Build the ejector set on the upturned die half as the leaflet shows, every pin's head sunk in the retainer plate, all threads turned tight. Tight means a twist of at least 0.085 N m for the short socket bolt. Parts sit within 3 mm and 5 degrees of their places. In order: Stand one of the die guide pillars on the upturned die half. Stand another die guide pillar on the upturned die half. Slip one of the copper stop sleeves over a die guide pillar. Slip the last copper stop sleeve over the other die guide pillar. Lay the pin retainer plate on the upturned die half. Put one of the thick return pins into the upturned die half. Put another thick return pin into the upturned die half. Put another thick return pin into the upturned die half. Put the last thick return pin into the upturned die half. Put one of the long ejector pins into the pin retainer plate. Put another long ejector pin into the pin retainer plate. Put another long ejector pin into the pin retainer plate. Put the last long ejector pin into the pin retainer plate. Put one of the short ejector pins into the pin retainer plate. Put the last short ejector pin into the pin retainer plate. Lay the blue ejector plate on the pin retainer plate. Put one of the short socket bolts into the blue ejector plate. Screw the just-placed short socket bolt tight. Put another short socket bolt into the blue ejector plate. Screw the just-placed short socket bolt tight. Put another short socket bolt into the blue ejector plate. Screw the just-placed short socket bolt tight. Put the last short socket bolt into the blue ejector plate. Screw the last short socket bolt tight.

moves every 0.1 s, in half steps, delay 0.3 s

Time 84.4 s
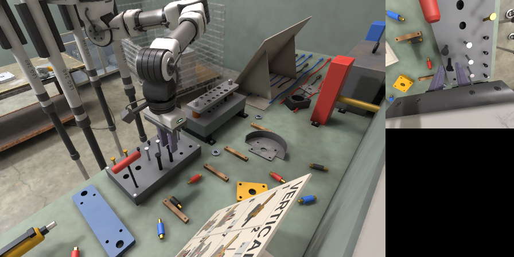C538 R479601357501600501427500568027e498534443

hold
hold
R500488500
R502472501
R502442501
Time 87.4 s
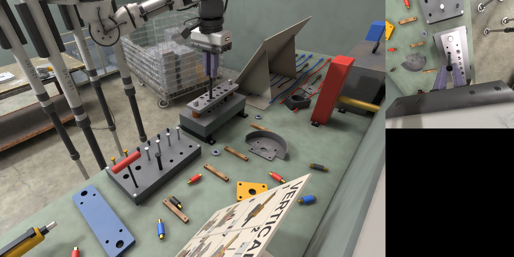C538 R509573404501600502427499568015e495524492

R498506499
R500510500
R500516500
R500520500
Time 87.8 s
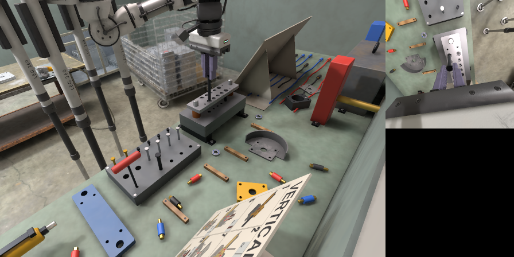C538 R508573404501600502427499568015e495524491

R500530500
R500542500
R500552500
R502554501
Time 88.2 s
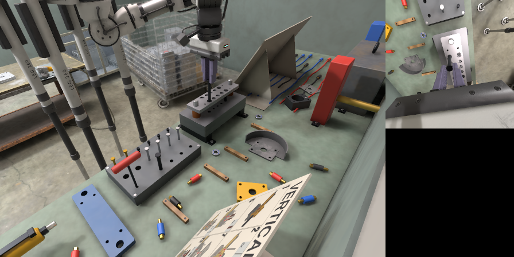C538 R508578404501600502427499568015e496526491

R502554501
R500550500
R500536500
R500520500
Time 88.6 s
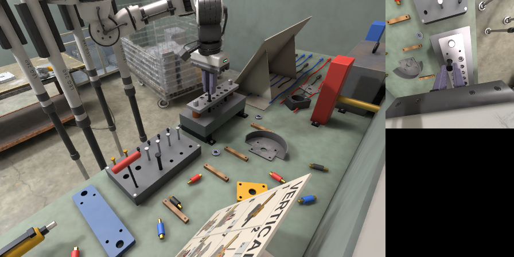C538 R509590404500600502427499568015e497532492

hold
hold
hold
R502500501500500500512
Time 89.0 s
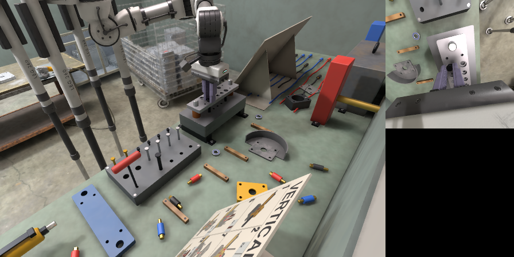C538 R508594404500600502427499568015e497534492

hold
hold
hold
hold
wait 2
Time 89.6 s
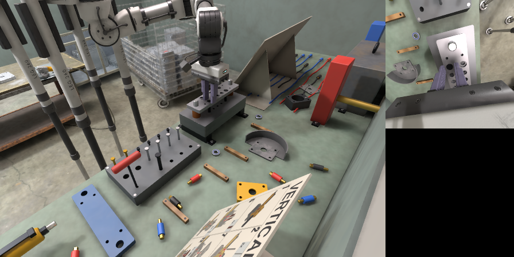C538 R509594404500600502427499568027e497534492

hold
R497488497
R492474491
R477466468e506488471
R460468442
R447480421
R440492410
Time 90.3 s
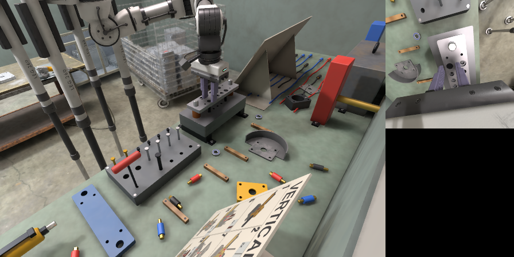C538 R508591403501600502427499568027e498532490

R437504407
R436510406
R437512407497500500500
R436510406
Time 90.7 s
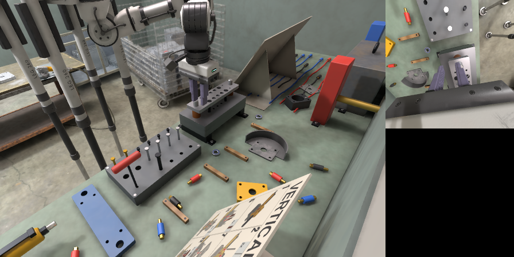C538 R495587384501600503427499568027e500530473

R437510407
R437512407
R442518414
R448524425
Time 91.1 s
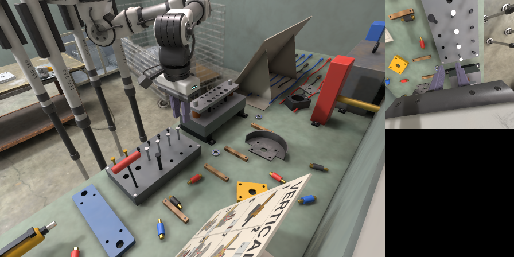C538 R484589367501600502427499568027e499530452

R468528452
R485526477
R497518495
hold
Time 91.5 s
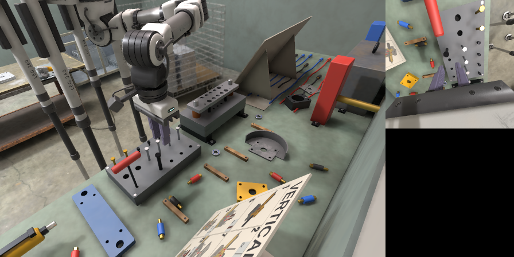C538 R472594350501600502427500568027e496533436

hold
hold
R500510500
R501522498
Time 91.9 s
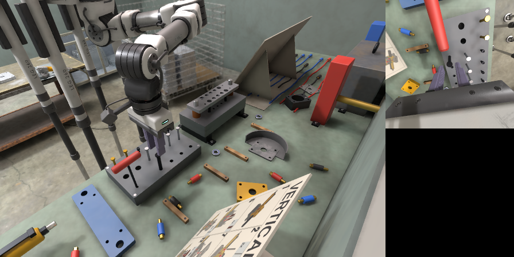C538 R472596349501600501427500568027e495534435

R501528498
R500522500
R500512500
R500504500
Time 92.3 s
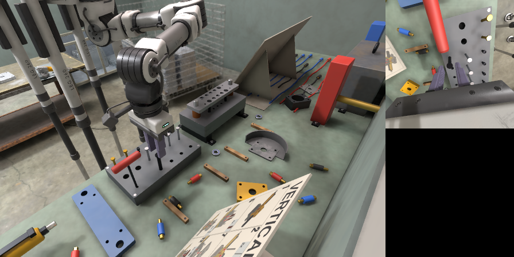C538 R472600349501600501427500568027e496536435

hold
R500500500500500500483
hold
hold
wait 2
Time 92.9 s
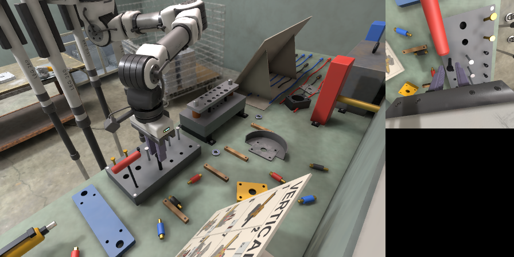C538 R472601349501600501427500568027e496536435

hold
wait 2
R500486500
R500470500
R502440501
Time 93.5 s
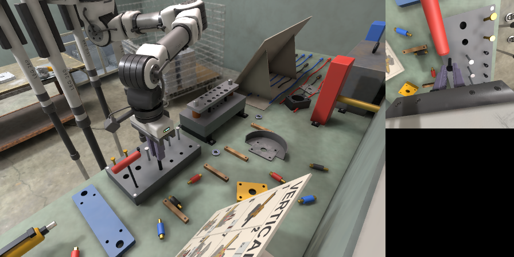C538 R472601349501600501427500568015e496536435

R503416505
R512398513e497458516
R525398524
R544414540
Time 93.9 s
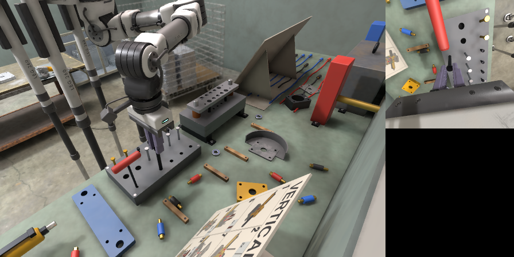C538 R472591349501600501427500568015e495531436

R561434557
R574460571
R579480580
R574492586
